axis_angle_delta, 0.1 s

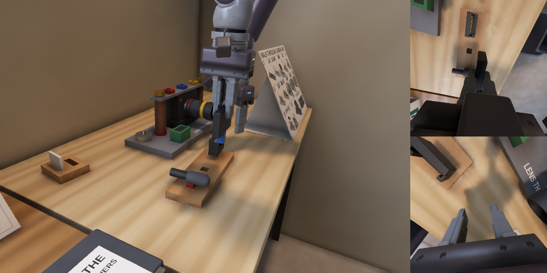R 509 -94 67, 0 -1 -100, 84 -54 0, 45. L 485 93 170, 1 0 -100, -100 0 -1, 15. Base. Camera 338 583 331, 32 -86 -40, -93 -37 5

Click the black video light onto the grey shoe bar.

right position: 0.6 3.7 2.0; rotation: 0.00 0.00 1.00 10.8; gripper: 2.2
left position: -4.9 0.7 0.0; rotation: 0.14 0.98 -0.10 0.5; gripper: 0.0
base: 0.0 0.0 0.0
